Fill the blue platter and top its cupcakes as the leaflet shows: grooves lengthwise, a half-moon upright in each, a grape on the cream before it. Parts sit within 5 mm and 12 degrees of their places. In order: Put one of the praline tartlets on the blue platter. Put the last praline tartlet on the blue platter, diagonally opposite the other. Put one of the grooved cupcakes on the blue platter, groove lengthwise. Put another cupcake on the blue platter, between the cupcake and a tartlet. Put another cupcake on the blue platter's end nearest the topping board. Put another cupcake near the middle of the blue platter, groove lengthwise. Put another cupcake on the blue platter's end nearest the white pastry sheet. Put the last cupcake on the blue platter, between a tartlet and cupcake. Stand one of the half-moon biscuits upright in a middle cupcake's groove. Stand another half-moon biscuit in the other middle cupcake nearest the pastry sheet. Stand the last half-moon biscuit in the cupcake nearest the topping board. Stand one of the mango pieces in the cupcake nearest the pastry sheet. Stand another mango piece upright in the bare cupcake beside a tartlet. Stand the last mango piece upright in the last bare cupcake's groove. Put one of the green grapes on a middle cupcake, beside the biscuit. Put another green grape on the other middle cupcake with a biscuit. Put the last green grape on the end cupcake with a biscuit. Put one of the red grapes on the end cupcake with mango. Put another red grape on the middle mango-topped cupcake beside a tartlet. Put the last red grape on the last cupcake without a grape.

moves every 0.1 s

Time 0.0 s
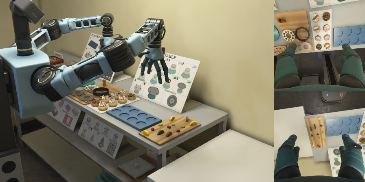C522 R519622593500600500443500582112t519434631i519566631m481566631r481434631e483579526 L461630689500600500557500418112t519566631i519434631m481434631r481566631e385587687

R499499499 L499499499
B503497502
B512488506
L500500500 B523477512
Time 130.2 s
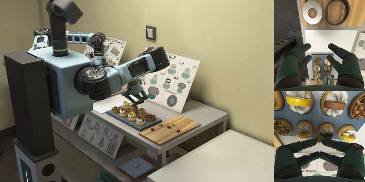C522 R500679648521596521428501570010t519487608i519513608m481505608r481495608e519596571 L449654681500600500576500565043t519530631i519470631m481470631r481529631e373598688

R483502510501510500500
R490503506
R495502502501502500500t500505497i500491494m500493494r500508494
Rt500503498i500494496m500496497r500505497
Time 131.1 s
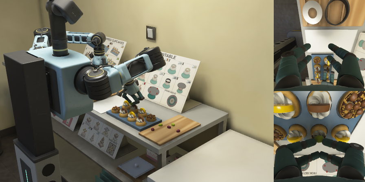C522 R497681650522596520433500575010t519487608i519513608m481506608r481495609e515598576 L449654681500600500576500565043t519530631i519470631m481470631r481529631e373598688

R500512498
R500507499
R500503499
hold
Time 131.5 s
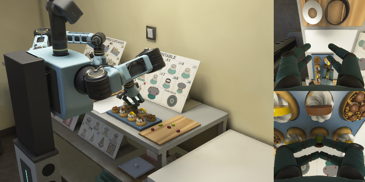C522 R497684650522596519434500575010t519487608i519513608m481506608r481495609e515599576 L449654681500600500576500565043t519530631i519470631m481470631r481529631e373598688

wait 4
R501500498
hold
hold
hold
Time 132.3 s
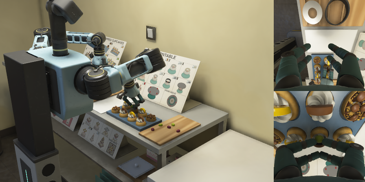C522 R497684650522596519434500575010t519487608i519513608m481506608r481495609e515599576 L449654681500600500576500565043t519530631i519470631m481470631r481529631e373598688

Rt500503498i500496497m500496497r500504497
Rt500501499i500499499m500499499r500501499
Rt500499500i500501500m500501500r500499500
Rt500496500i500503500m500503500r500497500
Rt500495500i500505500m500505500r500495500
Rt500493500i500507500m500510500r500489500
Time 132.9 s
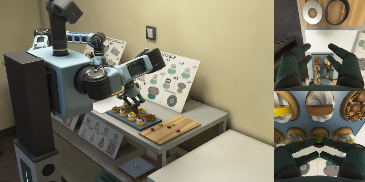C522 R497685650522596519434500575019t519482608i519517608m481510609r481491609e515599576 L449654681500600500576500565043t519530631i519470631m481470631r481529631e373598688

Rt500497500i500504500m500509500r500490500
Rt500500501i500500501m500507500
hold
hold
Rt500501500
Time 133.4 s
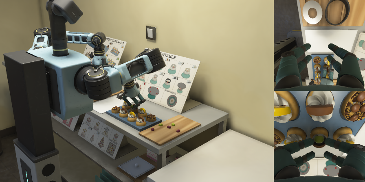C522 R497685650522596519434500575021t519481609i519519609m481518609r481482609e515599576 L449654681500600500576500565043t519530631i519470631m481470631r481529631e373598688

hold
R501498498
R502491497
R507484493500502500500
R520483483500505500500
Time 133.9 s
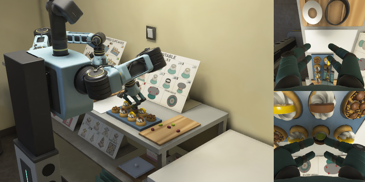C522 R498682649522596519435500576021t519481609i519518609m481519609r481482609e516598575 L449654681500600500576500565043t519530631i519470631m481470631r481529631e373598688

R536486472500509500500
R551492460500513500500e524490460
R562496452500516500500e525491453
R566499448500517500500e523493450
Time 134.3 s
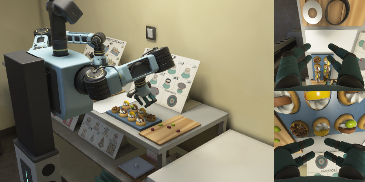C522 R512679638525595517444500583021t519481609i519518609m481519609r481482609e523595563 L449654681500600500576500565043t519530631i519470631m481470631r481529631e373598688

R568499447499517500500e520496449
R568500447499518500500e517499448
R568502447499518500500e513502451
R561509452499516500500e510508458
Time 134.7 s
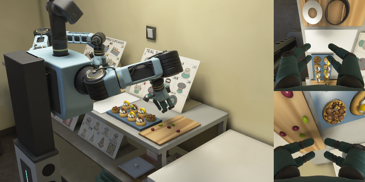C522 R537679619527596511464499593021t519481609i519518609m481519609r481482609e529594546 L449654681500600500576500565043t519530631i519470631m481470631r481529631e373598688

R552517459499513500500e509520466
R535524471499509500500
R520525483
R508519492500503499500
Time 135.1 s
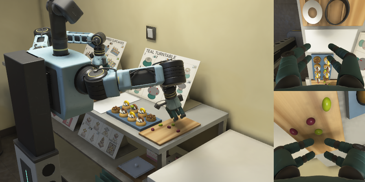C522 R549687610527596508473500596021t519481609i519518609m481519609r481482609e531600537 L449654680500600500576500565043t519530631i519470631m481470631r481529631e373598688

hold
hold
hold
hold
hold
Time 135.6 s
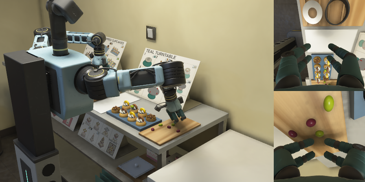C522 R549688610528596508474500597021t519481609i519518609m481519609r481482609e531601537 L449654681500600500576500565043t519530631i519470631m481470631r481529631e373598688

hold
R499500500
hold
R499499500
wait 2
R499504499
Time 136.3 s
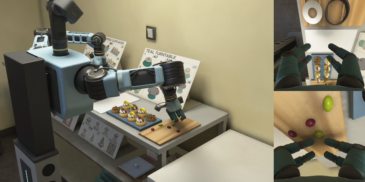C522 R549688610528596508474500597021t519481609i519518609m481519609r481482609e531601537 L449654681500600500576500565043t519530631i519470631m481470631r481529631e373598688

R499508499
R499512499
R499512499
R499510499
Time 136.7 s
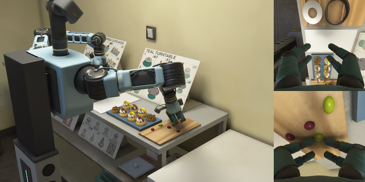C522 R549691610528596507474500597021t519481609i519518609m481519609r481482609e531603538 L449654681500600500576500565043t519530631i519470631m481470631r481529631e373598688

R499508499
hold
Ri500501500
hold
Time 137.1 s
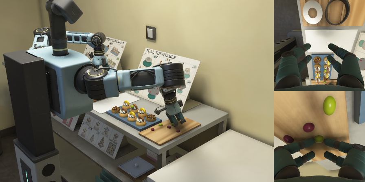C522 R549693610528596508474500597020t519482608i519518608m481519609r481482609e532603538 L449654681500600500576500565043t519530631i519470631m481470631r481529631e373597688

hold
Rt500504501i500496501m500495500r500505500
hold
Rt500504501m500495500r500505500
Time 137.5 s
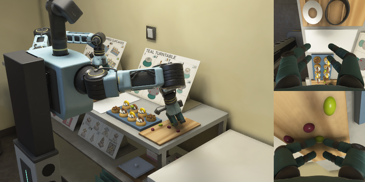C522 R549693610528596507474500597014t519485608i519515608m481515609r481485609e532604539 L449654681500600500576500565043t519530631i519470631m481470631r481529631e373598688

Rt500500501m500495500r500505500
Rt500499501i500501501m500495500r500505500
Rm500495500r500505500
Rm500495500r500505500
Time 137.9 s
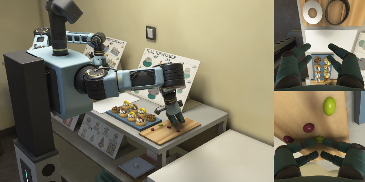C522 R549693610528596507474500597013t519486608i519515608m481509609r481491609e531604539 L449654681500600500576500565043t519530631i519470631m481470631r481529631e373598688

Rm500495500r500505500
Ri500500501m500499500r500501500
Rt500502499i500496498m500497497r500503497
Rt500505497i500492495m500493494r500507493
Rt500507496i500489494m500491492r500509492
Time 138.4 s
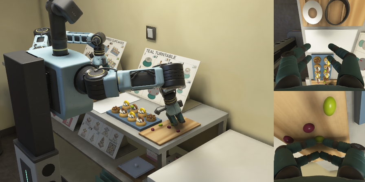C522 R549693610528596507474500597011t519486607i519514607m481506608r481494608e532604539 L449654681500600500576500565043t519530631i519470631m481470631r481529631e373598688

Rt500506497i500491495
Ri500491495r500508494
Ri500491495
Rt500506497
hold
R500500499
hold
R500499499
hold
R500498499
R499498499t500504498i500493497m500495497r500505497
R499498499t500502500i500496499m500498499r500503499
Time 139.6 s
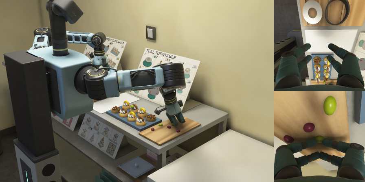C522 R549693610528596507474500597010t519487608i519513608m481506607r481494607e532603538 L449654681500600500576500565043t519530631i519470631m481470631r481529631e373598688

R499497499t500502499i500496498
R499497499m500497498
R499495499t500503498i500495497m500496498
R499494499
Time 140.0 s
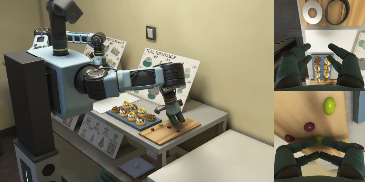C522 R549692610528596508474500597010t519487608i519513609m481506608r481494608e532603538 L449654681500600500576500565043t519530631i519470631m481470631r481529631e373598688

Rr500505497
R500497499t500504498m500495497
R500498499
Ri500494496
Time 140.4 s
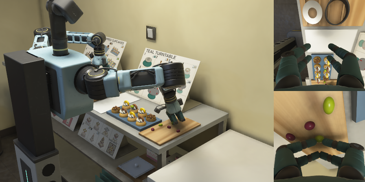C522 R549691610528596508474500597010t519487608i519513609m481506608r481494608e532603538 L449654681500600500576500565043t519530631i519470631m481470631r481529631e373598688

Rr500505496
hold
Ri500493496m500494496r500506496
R499497499
R499494499t500505497i500493495
R498488500500499500500t500504498i500494496m500496497r500505497
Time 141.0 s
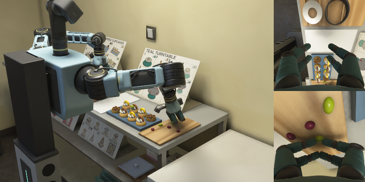C522 R549690610528596508474500597010t519487609i519513609m481506608r481494608e531602537 L449654681500600500576500565043t519530631i519470631m481470631r481529631e373598688

R495482502
R486477505500497500500e498487502
R476475509500495500500
R465477514500493500500
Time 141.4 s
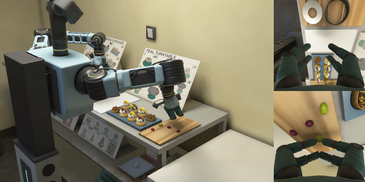C522 R545683612528596509471500596010t519487609i519513609m481506608r481494608e531599537 L449654681500600500576500565043t519530631i519470631m481470631r481529631e373598688

R456482518500492500500t500505497i500493496m500494496r500506496
R449489520500490500500i500492495m500493495r500507495
R446494522500489500500i500493496m500494496r500506496
R444497522500489500500t500504498i500494496m500495497r500504497e493496532
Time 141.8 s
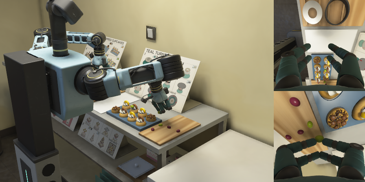C522 R530679618528595511462500592010t519487609i519513609m481506608r481495608e530596543 L449654681500600500576500565043t519530631i519470631m481470631r481529631e373598688

R444499523500489501500r500505497e491495534
R444499522500489501500r500505496
R444500522500489501500
R444500522500489500500t500505497i500493496m500494496r500506496
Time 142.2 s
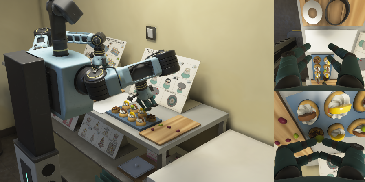C522 R512678626526596514450500587010t519487609i519513609m481506608r481495608e527595555 L449654681500600500576500565043t519530631i519470631m481470631r481529631e373598688

R445500522500489500500
R446500522500489500500t500504498i500494497m500495497r500505497
R448499521501489501500i500494496e481502534
R454500518501491501500t500504497i500493495m500495496r500505496
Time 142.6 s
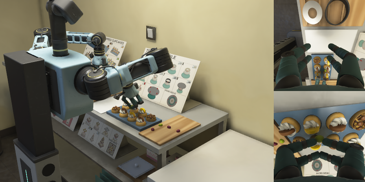C522 R494679634524596517440501580010t519487609i519514609m481506609r481494609e521596567 L449654681500600500576500565043t519530631i519470631m481470631r481529631e373598688

R463500513501493501500i500494496
R476502508500495501500i500493495
R486503504i500494496m500495497
hold
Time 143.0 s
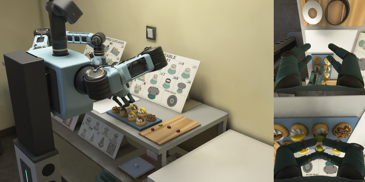C522 R484679638522596518435501576010t519487609i519514609m481506608r481495608e517597574 L449654681500600500576500565043t519530631i519470631m481470631r481529631e373598688

R498501500501499500500
hold
hold
hold
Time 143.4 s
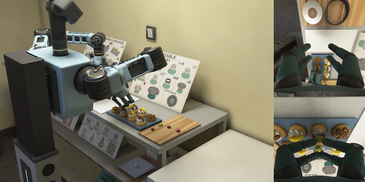C522 R483680639522596519434500575010t519487609i519514609m481506608r481495608e516597574 L449654681500600500576500565043t519530631i519470631m481470631r481529631e373598688

hold
hold
hold
R500499498
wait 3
R501506498500501500500
R501512498
R501515498
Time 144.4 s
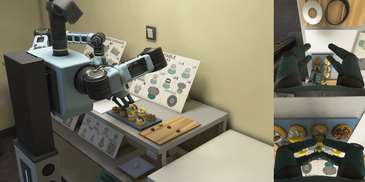C522 R484681638522596519435500576010t519487609i519514609m481506608r481495608e517598574 L449654681500600500576500565043t519530631i519470631m481470631r481529631e373598688

R500513498
R500508498
hold
Rt500504498i500493496m500495496
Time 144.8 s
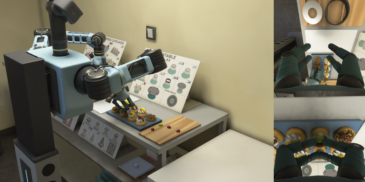C522 R484684638522596519435500576010t519487609i519514609m481506608r481495608e516600574 L449654681500600500576500565043t519530631i519470631m481470631r481529631e373598688

Rt500505497i500492495m500493495r500506495
Rt500503498i500494496m500495496r500505496
hold
Rt500502499i500497498m500498498r500502498
Rt500501500i500500501m500500501r500501500
Rt500498500i500502500m500502500r500498500
Rt500495500i500504500m500504500r500496500
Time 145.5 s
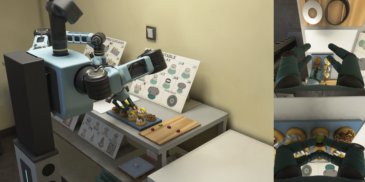C522 R484684638522596519435500576013t519486609i519515609m481508609r481493609e517600575 L449654681500600500576500565043t519530631i519470631m481470631r481529631e373598688

Rt500493500i500507500m500511500r500489500
Rt500494500i500508500m500510500r500489500
Rt500499500i500507500
Ri500500501
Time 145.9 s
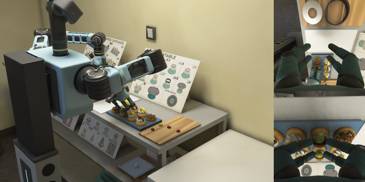C522 R484685638522596519435500576026t519480609i519522609m481517609r481483609e516600575 L449654681500600500576500565043t519530631i519470631m481470631r481529631e373598688

Ri500497500
Ri500496500m500501500
hold
hold
R501496498500501500500
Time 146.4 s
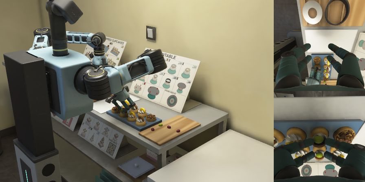C522 R484684638522596519435500576022t519481609i519519609m481518609r481481609e516600575 L449654681500600500576500565043t519530631i519470631m481470631r481529631e373598688

R502488497500503500500i500499500
R509483492500511500500
R519484484500523500500e506489489
R531489475500538500500e510492484
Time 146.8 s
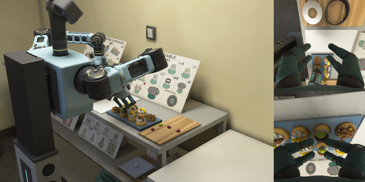C522 R486680636524596517443500582021t519481609i519518609m481519609r481481609e518598572 L449654681500600500576500565043t519530631i519470631m481470631r481529631e373598688

R540494468500549500500e512495481
R547497464500557500500e514499478
R550499462500560500500e515501475
R551500461499562499500e515504474
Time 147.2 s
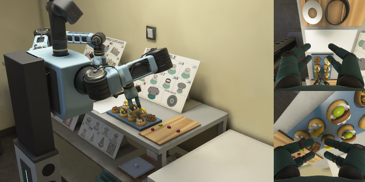C522 R501679625529596501499499600021t519481609i519518609m481519609r481481609e522596565 L449654681500600500576500565043t519530631i519470631m481470631r481529631e373598688

R551500461499562499500e515504471
R552500460499562500500e514505470
R552500460499562500500e513504469
R549505463500558500500
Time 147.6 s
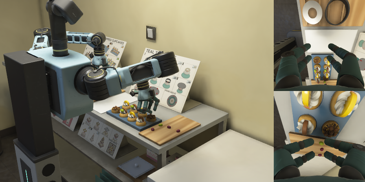C522 R517679612522596482564500577021t519481609i519518609m481519609r481481609e527597555 L449654681500600500576500565043t519530631i519470631m481470631r481529631e373598688

R543513467499551499500
R532521475499538499500
R519525484499523499500
R509522492500511499500
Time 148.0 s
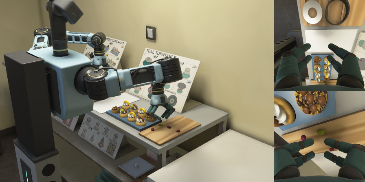C522 R529685603510596473593501537021t519481609i519518609m481519609r481481609e530602548 L449654681500600500576500565043t519530631i519470631m481470631r481529631e373598688

hold
hold
R499501499
hold
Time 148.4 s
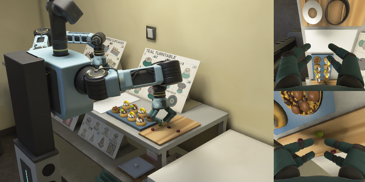C522 R530688603510596472594500534021t519481609i519518609m481519609r481481609e530603548 L449654681500600500576500565043t519530631i519470631m481470631r481529631e373598688

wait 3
R499500499
hold
hold
R500504499500495500500
R501508499500491500500
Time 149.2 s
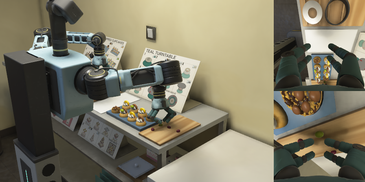C522 R530688603511596473594500535021t519481609i519518609m481519609r481481609e530604548 L449654681500600500576500565043t519530631i519470631m481470631r481529631e373598688

R501512499500491500500
R501512499500493500500
R500510499
R500507499
